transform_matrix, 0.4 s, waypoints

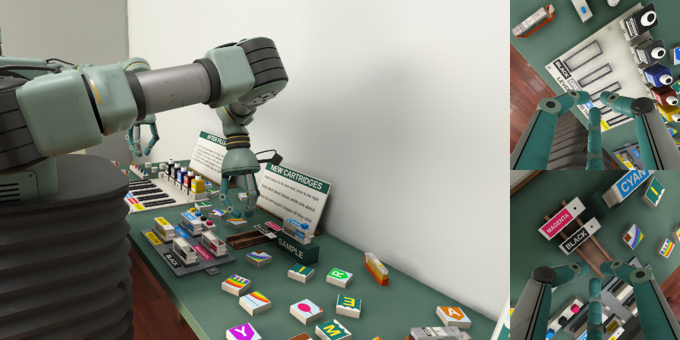R 497 -68 68, -6 -36 -93, -93 -33 19, 19, tips 0 -19 146, 14 8 146, -15 8 145. L 396 383 129, 0 0 -100, 100 -2 0, 17, tips 0 16 147, 14 -8 147, -14 -9 146. Base. Camera 42 -746 390, 56 79 -26, 82 -56 5
right matrix: 0.371 -0.927 -0.060 0.497 -0.874 -0.327 -0.360 -0.068 0.314 0.186 -0.931 0.068; gripper: 0.019; thumb: 0.000 -0.019 0.146; index: 0.014 0.008 0.146; middle: -0.015 0.008 0.145
left matrix: 0.016 1.000 0.002 0.396 1.000 -0.016 -0.001 0.383 -0.001 0.002 -1.000 0.129; gripper: 0.017; thumb: 0.000 0.016 0.147; index: 0.014 -0.008 0.147; middle: -0.014 -0.009 0.146
base: 0.000 0.000 0.000

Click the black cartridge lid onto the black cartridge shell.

right matrix: 0.497 -0.868 -0.005 0.535 -0.755 -0.430 -0.495 -0.100 0.427 0.250 -0.869 0.055; gripper: 0.033; thumb: 0.000 -0.025 0.147; index: 0.021 0.013 0.147; middle: -0.021 0.012 0.146
left matrix: 0.015 1.000 0.002 0.396 1.000 -0.015 -0.001 0.383 -0.001 0.002 -1.000 0.129; index: 0.014 -0.009 0.146
